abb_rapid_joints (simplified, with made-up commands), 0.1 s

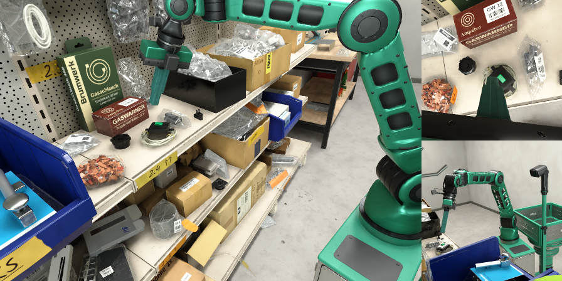R joints -46 22 -20 67 -21 65 61, 846 357 130, 34 22 -91, -14 -95 -29, 0. Camera 205 700 418, 65 -55 -53, -68 -74 -6
MoveAbsJ [-45.8,22.0,-19.6,67.3,-21.0,65.5,61.3], v10, fine, tool0;
g_MoveTo 0.0;

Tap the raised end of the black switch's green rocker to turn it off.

MoveAbsJ [-45.3,23.6,-20.1,69.2,-20.5,61.8,60.0], v200, fine, tool0;
